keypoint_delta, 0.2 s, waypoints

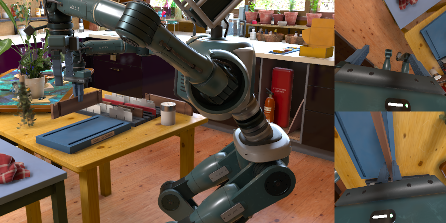R -371 427 1586, -2 100 -2, -88 0 48, 11. L -294 234 1104, 0 100 0, 0 0 100, 110. Base. Camera 564, 0 29 96, 100 0 0

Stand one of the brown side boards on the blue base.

R484516472488500503510500496 L500500500 B500500500
